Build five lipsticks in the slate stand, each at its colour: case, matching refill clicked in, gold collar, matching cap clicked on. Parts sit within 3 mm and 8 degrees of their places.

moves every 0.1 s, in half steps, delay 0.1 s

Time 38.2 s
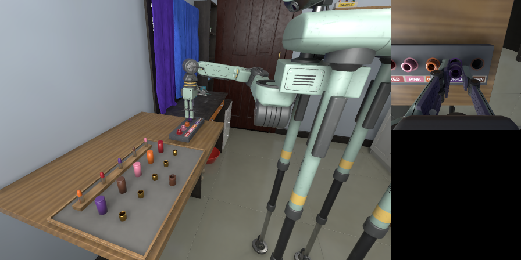C524 R498585483500600500533500595020e586540497

R500518500
R500520500
R500518500
R500516500
R500512500
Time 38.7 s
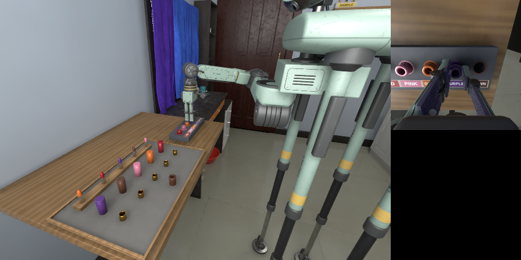C524 R498589483500600500533500595020e586542498

R500508500
hold
hold
hold
R500500500500500500517
hold
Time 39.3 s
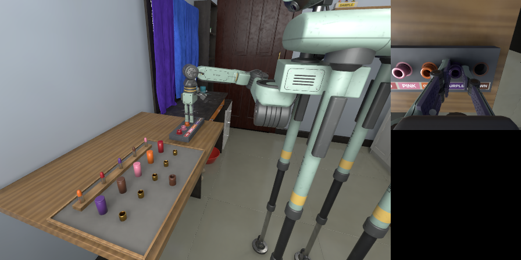C524 R498591483500600500533500595020e586543498

hold
hold
hold
hold
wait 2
R500484500
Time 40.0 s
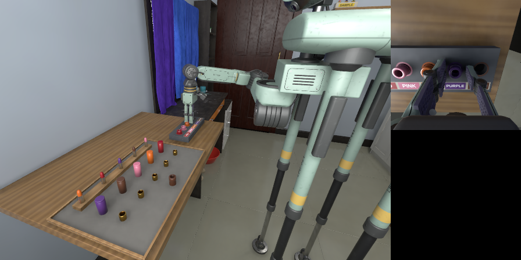C524 R498591483500600500533500595038e586543498

R500464498
R499446482
R496438462
R491454430
R489476401
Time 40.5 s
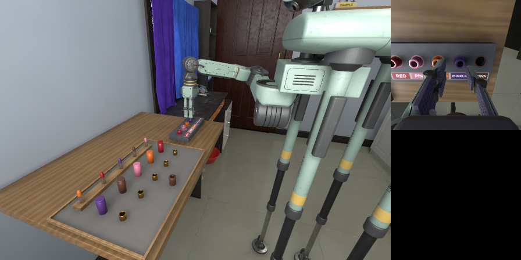C524 R498580479500600500533500594038e585537497

R487492389
R487498387
R490502385e440468491
R490506385
R487506387
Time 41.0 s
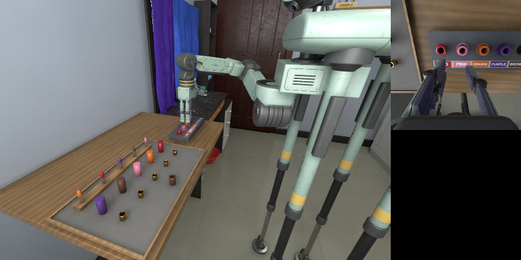C524 R495577446500600501533499595038e567527495

R487506389
R488506385
R488508385e399488469
R487508389e393506467
R488510385
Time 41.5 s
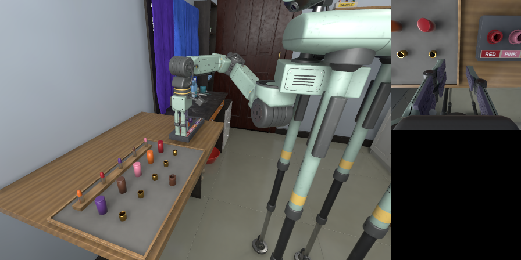C524 R492579416500600501533499594038e541523487

R487510387e392504447
R487508389e391514439
R487510387
R487512389
R489514395e414520422
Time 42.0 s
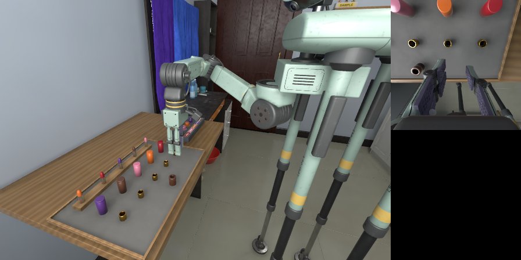C524 R489581388500600501533499595038e518523473

R491518405e423530426
R491522433e451520446
R496520464
R497512484
R498504496
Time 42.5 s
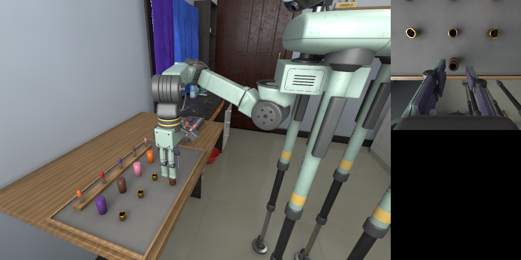C524 R487586367500600500533499594038e502526456

hold
hold
hold
R500512500
R500522500
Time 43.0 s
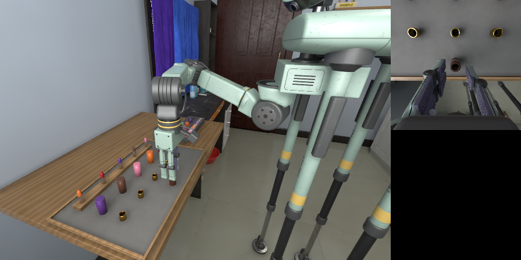C524 R487586366500600500533500594038e501526455

R500528500
R498526502
R500516502
hold
hold
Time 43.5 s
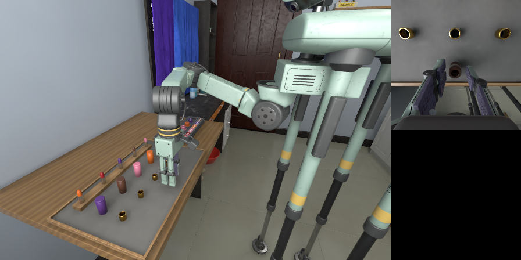C524 R487593366500600500533500595038e501529456

R500500500500500500478
hold
hold
hold
hold
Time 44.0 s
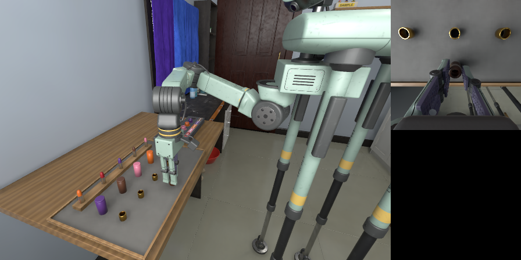C524 R487593366500600500533500595021e501529456

hold
hold
hold
R500496500
R500484502
R501472512
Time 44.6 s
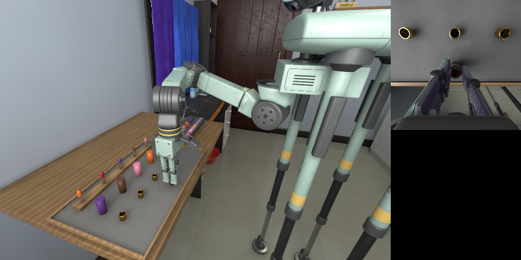C524 R487591366500600500533500595020e501529456

R506470542
R510472577
R511478599
R515484609
R515488611
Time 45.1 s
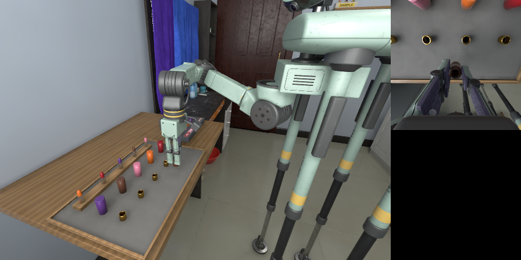C524 R489585384499600499533501594020e511528469

R515488611
R514488615
R514488615
R515488613e602518549
R515490613e614490538
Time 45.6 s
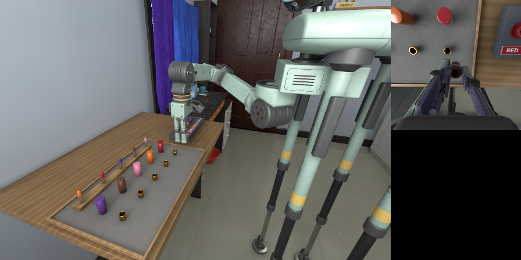C524 R493581414499600499533501595020e537535489

R515490613e611488527
R515490613e605488517
R513492613e602488511
R513492611e588494504
R515492611e582482496
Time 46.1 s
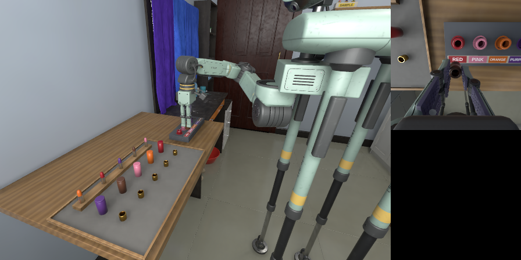C524 R496579445500600499533501595020e567533497

R515492613e574486494
R514494615e560506497
R513498611e544520500
R513502611e536514498
R513506607e528518499
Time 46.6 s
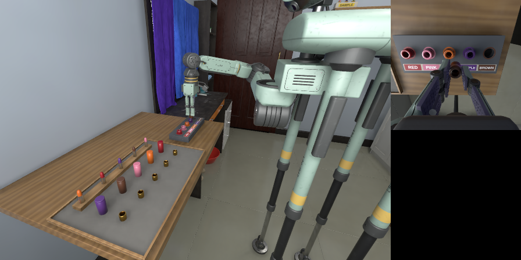C524 R500577476500600499533501595020e586534496

R512518591e520522501
R509528568e516518501
R504530538e506518502
R500526510e502514502
R498516500
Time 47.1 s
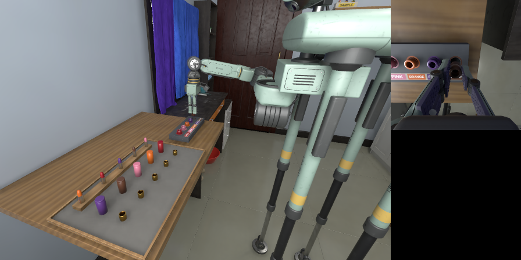C524 R502584494500600500533500595020e591540496

hold
hold
R500506500498500500500
R500512500498500502500
R498518500
R500520498
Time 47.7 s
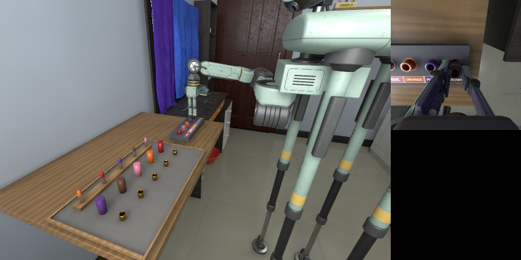C524 R502586495499600499533501594020e592541496

R500518500
R500516500
R500512500
R500508500
hold
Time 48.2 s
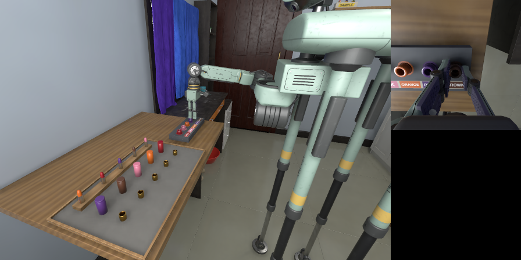C524 R502590494499600499533501595020e592543497

hold
R500500500500500500517
hold
hold
hold
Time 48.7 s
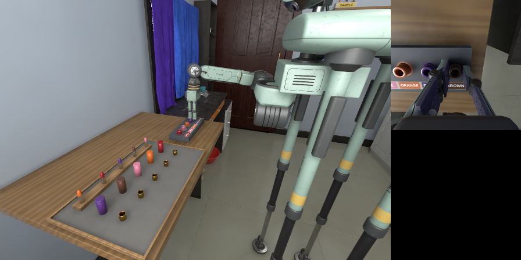C524 R502591494499600499533501595028e592543497

hold
hold
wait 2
R500484500500500500492
R498468498
R492448490
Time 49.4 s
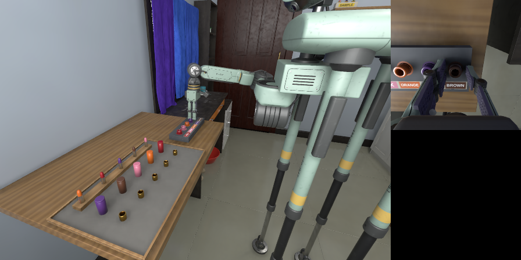C524 R502589494499600499533501594037e592543497

R485438475
R468448448
R454470424
R444486411
R444492409
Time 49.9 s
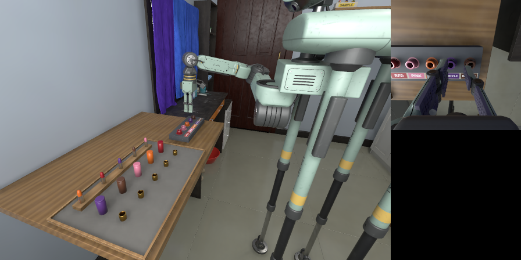C524 R496577484499600500533501594030e584535497

R446494409
R444496407
R444500409500500500500
R444500409
R442500409e413478476
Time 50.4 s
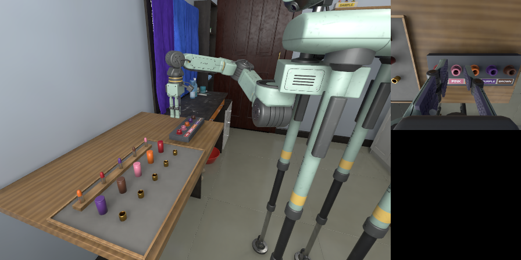C524 R481575459500600500533500594030e562529495

R442500409e413476470
R444502409
R444502411
R444502411500500500500
R444504409
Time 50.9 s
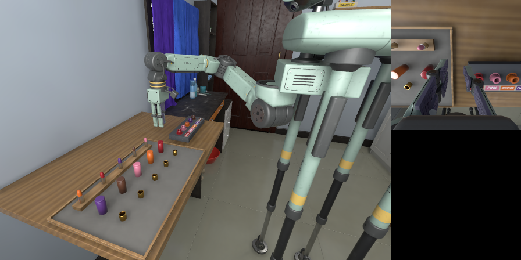C524 R464575431500600500533500594030e533524484

R444506407
R446506411
R448510415
R454514426
R468516450
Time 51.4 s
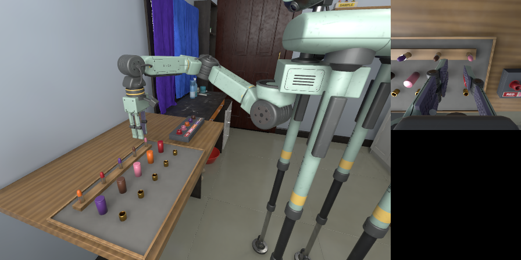C524 R451577409501600500533499594030e515524471

R483518473
R492512490
hold
hold
hold
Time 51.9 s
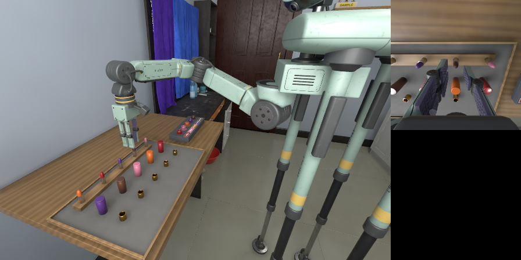C524 R446580401500600500533500594030e509525465

hold
hold
R500514500
R500528502
R500540502
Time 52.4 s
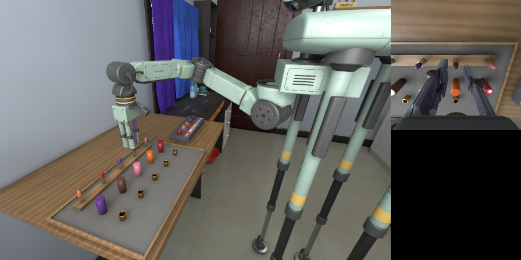C524 R446583401500600500533500594030e509527466

R500544500
R500540500
R500530500
R500516500
hold
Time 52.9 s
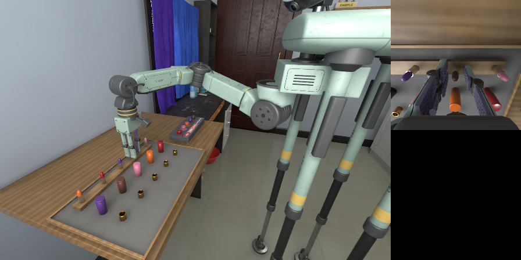C524 R446592401500600500533500594030e508531467

R500500500
hold
R500500500500500500477
hold
hold
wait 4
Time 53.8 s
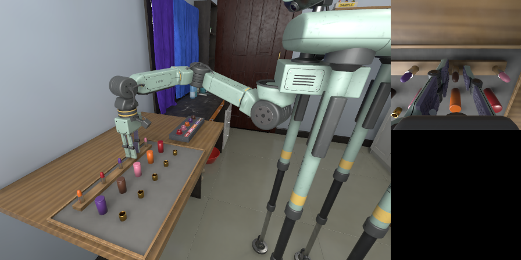C524 R446592401500600500533500594023e508531467

hold
hold
hold
hold
hold
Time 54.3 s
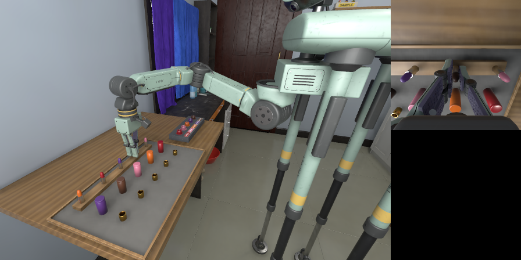C524 R446592401500600500533500594011e508531467

hold
hold
R500498500
R500486500
R500468500
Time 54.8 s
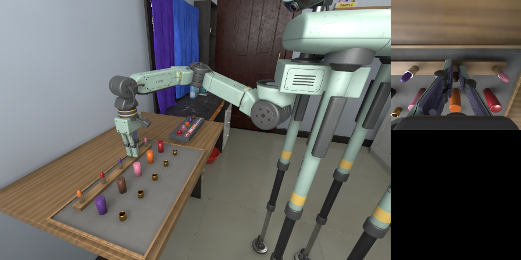C524 R446592401500600500533500594011e508531467

R500444500
R504428506
R519432531
R537448560
R550468581e571480556
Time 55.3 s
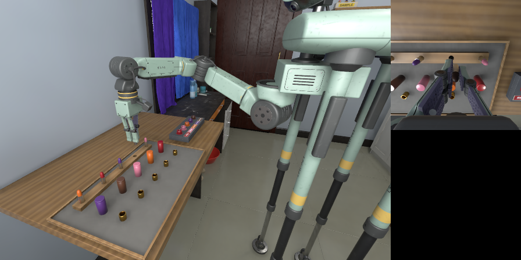C524 R448576406499600500533500594011e512524467

R554484587
R554494589
R556498589
R556500591
R556500591
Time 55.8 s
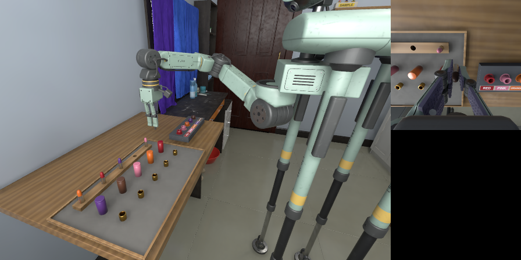C524 R463572430499600500533500594011e533523483

R556502591
R556502589
R556504591
R556504589
R554504589e581510514
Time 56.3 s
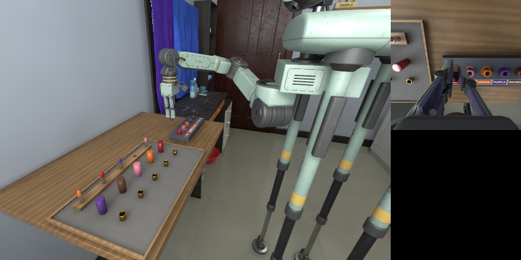C524 R478573455499600500533500594011e556527493

R556502593
R556504591
R556506589
R556508591
R550510585e566500493
